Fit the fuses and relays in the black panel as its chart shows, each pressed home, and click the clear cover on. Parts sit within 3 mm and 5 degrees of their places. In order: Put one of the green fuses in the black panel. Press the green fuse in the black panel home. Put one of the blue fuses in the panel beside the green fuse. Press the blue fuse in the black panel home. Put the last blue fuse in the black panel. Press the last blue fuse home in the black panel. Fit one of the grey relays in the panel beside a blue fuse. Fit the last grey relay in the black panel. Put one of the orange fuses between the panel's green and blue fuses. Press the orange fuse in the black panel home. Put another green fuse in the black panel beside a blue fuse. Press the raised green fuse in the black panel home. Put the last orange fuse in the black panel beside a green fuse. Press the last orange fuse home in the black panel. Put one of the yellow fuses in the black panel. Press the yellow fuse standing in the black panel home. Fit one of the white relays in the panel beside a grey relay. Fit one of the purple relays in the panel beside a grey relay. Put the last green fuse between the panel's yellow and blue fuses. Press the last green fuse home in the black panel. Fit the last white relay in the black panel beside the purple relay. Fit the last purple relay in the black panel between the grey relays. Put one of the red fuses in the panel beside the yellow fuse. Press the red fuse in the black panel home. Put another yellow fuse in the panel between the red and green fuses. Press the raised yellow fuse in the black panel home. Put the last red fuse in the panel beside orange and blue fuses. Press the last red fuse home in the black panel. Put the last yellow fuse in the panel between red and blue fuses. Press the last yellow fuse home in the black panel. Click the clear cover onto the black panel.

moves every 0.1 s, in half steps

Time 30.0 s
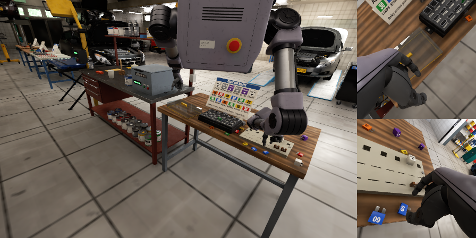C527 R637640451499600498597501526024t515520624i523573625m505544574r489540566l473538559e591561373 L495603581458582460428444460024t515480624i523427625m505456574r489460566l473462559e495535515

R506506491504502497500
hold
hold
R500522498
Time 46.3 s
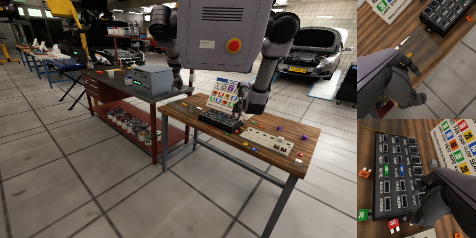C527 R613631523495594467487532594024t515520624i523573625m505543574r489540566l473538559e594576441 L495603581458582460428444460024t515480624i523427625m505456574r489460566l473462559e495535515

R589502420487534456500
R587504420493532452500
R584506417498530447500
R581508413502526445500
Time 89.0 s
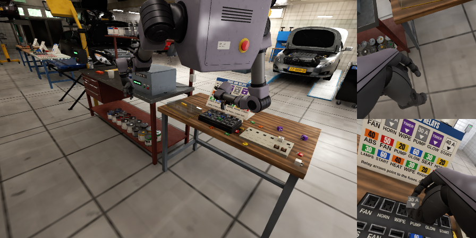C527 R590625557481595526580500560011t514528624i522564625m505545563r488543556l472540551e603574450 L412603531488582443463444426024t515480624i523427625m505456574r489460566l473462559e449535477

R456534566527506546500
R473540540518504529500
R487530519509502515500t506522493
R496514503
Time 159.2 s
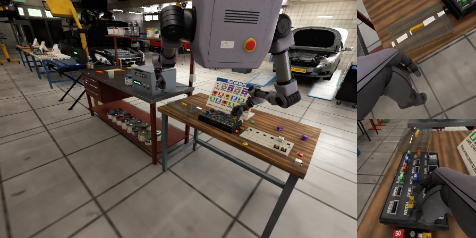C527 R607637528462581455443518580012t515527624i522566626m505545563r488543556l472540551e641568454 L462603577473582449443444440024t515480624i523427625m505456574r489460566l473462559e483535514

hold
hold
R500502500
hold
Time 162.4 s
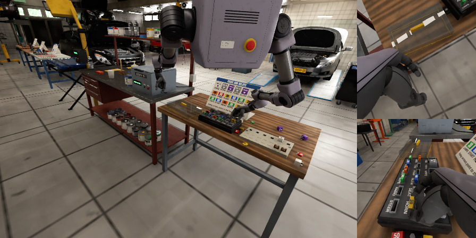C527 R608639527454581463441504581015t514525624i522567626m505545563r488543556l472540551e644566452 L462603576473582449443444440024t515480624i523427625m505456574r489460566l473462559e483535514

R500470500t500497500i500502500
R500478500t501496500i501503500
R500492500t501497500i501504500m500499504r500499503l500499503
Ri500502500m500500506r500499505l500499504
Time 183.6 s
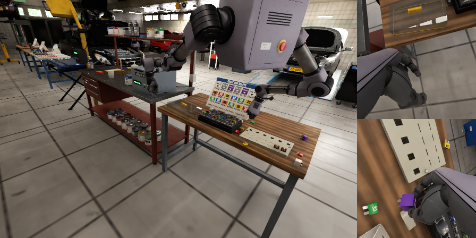C527 R638633535493580560460552425011t515529624i522565625m505545563r488543556l472540551e682553458 L453603546489582443463444426024t515480624i523427625m505456574r489460566l473462559e491535492

R417484526483534568500
R418486528481530569500
R421490525478526567500
R423492525476522566500
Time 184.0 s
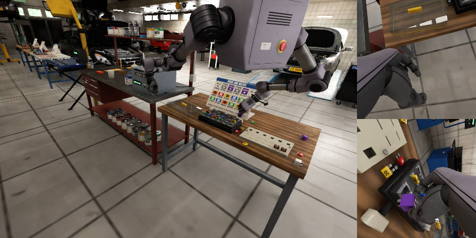C527 R619630540465578552427512432011t515529624i522565625m505545563r488543556l472540551e686550469 L453603546489582443463444426024t515480624i523427625m505456574r489460566l473462559e491535492

R434496525478516557500
R447502522484512544500
R468504512489506529500
R487502505494502513500
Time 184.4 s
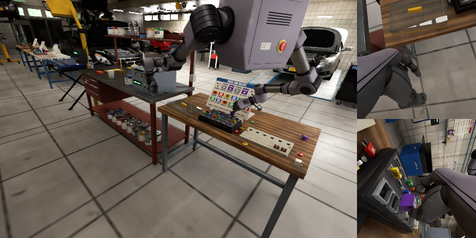C527 R608630543447571547423484438011t515529624i522565625m505545563r488543556l472540551e680555475 L453603546489582443463444426024t515480624i523427625m505456574r489460566l473462559e491535492

hold
hold
hold
R500516502500498500500
R501530504
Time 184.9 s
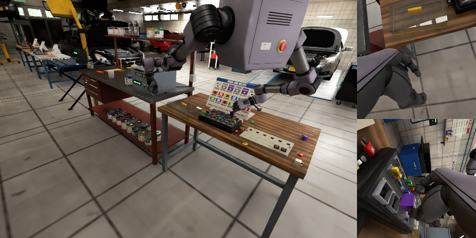C527 R608631543447571546424483438011t515529624i522565625m505545563r488543556l472540551e678557475 L454603546489582443463444426024t515480624i523427625m505456574r489460566l473462559e491535492

R498526502500498500500
R500514502
R502508502
R502506500
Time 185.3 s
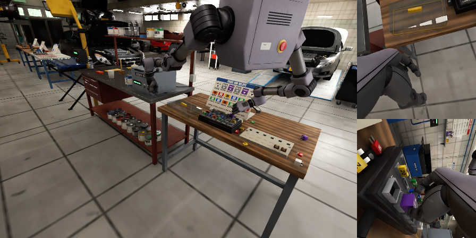C527 R608635544446571546424483437011t514529624i522565625m505545563r488543556l472540551e675559476 L453603546489582443463444426024t515480624i523427625m505456574r489460566l473462559e491535492

R502508500
R500508500
hold
hold
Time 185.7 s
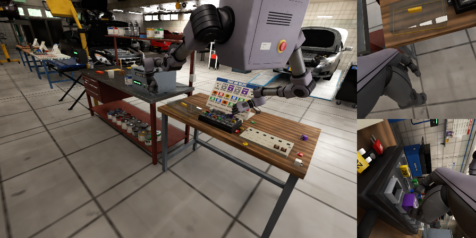C527 R608636544446570546424483437011t514529624i522565625m505545563r488543556l472540551e674560476 L453603546489582443463444426024t515480624i523427625m505456574r489460566l473462559e491535492

hold
R502506502
R502510502
R502512500
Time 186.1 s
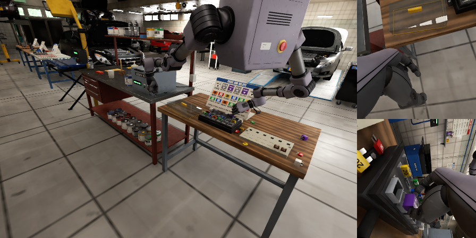C527 R608637544446570546424483437011t514529624i522565625m505545563r488543556l472540551e674560476 L453603546489582443463444426024t515480624i523427625m505456574r489460566l473462559e491535492

R502516500
R502518500
R502518500t508523492i498474489
R502516500t508524492i498471488
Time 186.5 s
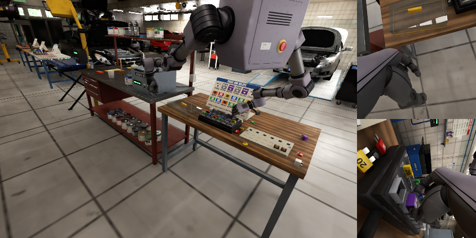C527 R608639544446570546424483437010t513530624i522565625m505545563r488543556l472540551e672561476 L453603546489582443463444426024t515480624i523427625m505456574r489460566l473462559e491535492

Rt508525491
Rt504526490i498472488
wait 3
R500508500t503513497i499485496
Rt501500500i500499500
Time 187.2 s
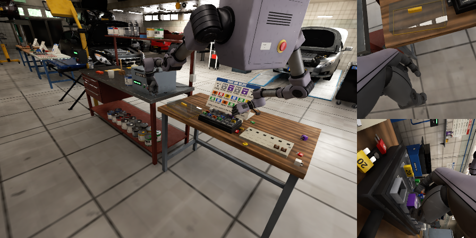C527 R608639543446570546424483437010t512530624i522566626m505545563r488543556l472540551e672561476 L454603546489582443463444426024t515480624i523427625m505456574r489460566l473462559e491535492

R500504502t500499500i500501500
R500498502
R500488500t501499500i500500499
R498480500t500499500
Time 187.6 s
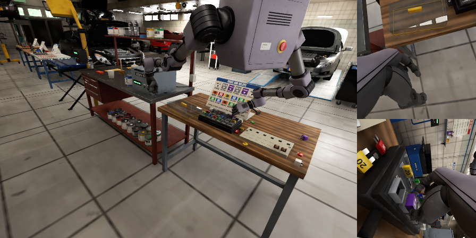C527 R608637544446571546424483437014t512528624i522568625m505545563r488543556l472540551e673561476 L453603546489582443463444426024t515480624i523427625m505456574r489460566l473462559e491535492

R500470500t500496500i500503500
R502462500498502498500
R508464500489508486500t501496500i500502500m500499505r500499504l500499503
R513470504481516473500t502498500m500500506r500499505l500499504
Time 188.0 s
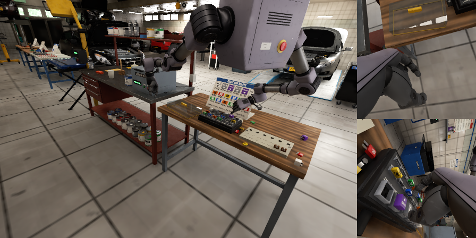C527 R610630544454577544420486441018t513524624i523570625m505544566r488542558l472539553e679556476 L454603546489582443463444426024t515480624i523427625m505456574r489460566l473462559e491535492

R515480505477524466500t502499501m500500506r500499505l500499504
R518486507476530462500m500500506r500499505l500499505
R519490504476538458500m500499505r500499505
R522492506477544454500t501500500r500499504l500499503
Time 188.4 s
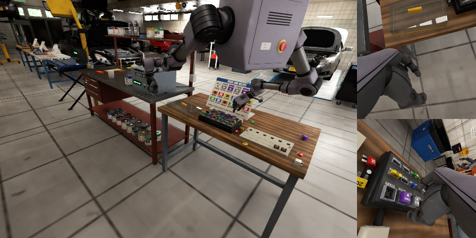C527 R615628544489593535407503464019t514523625i523570625m505544573r489540564l473538558e679557472 L453603546489582443463444426024t515480624i523427625m505456574r489460566l473462559e491535492

R524496510482552450500m500500502
R529498511486560448500
R532502508495566450500
R534506508503568453500
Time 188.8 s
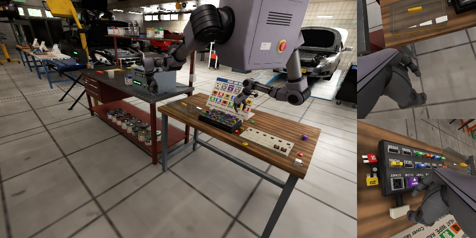C527 R624628546536591521407536507019t515523624i523570625m505544574r489540566l473538559e662568465 L453603546489582443463444426024t515480624i523427625m505456574r489460566l473462559e491535492

R536508505512566457500
R538510507521566459500
R542514506532566465500
R546516505541562472500
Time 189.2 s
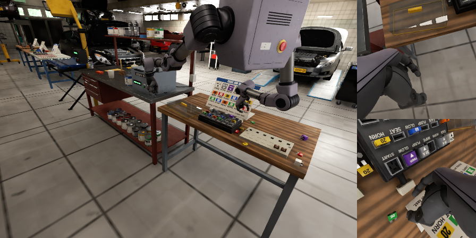C527 R634629548566575509435551556019t515523624i523570625m505544574r489540566l473538559e644574457 L453603546489582443463444426024t515480624i523427625m505456574r489460566l473462559e491535492

R550518505549554478500
R548520505554542486500
R545522502554530494500
R543522500549518503500
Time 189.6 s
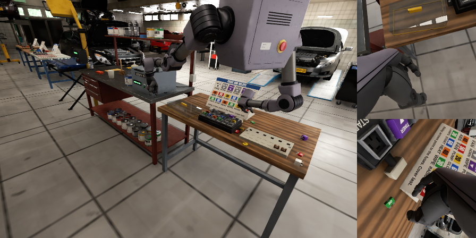C527 R645632549575565515460526588019t515523624i523570625m505544574r489540566l473538559e643572449 L453603546489582443463444426024t515480624i523427625m505456574r489460566l473462559e491535492

R539522501544510508500
R536522499538504509500
R534524498533500512500
R532526498529498515500
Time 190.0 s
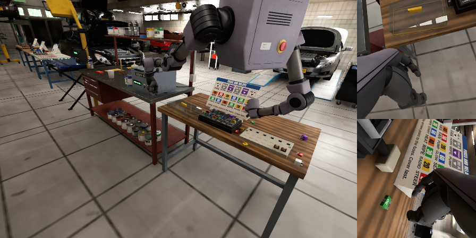C527 R652637550570564531462497592019t515523624i523570625m505544574r489540566l473538559e654568447 L453603546489582443463444426024t515480624i523427625m505456574r489460566l473462559e491535492

R525524501521496512500
R516524501514496510500
R508514500
R502506500501500504500
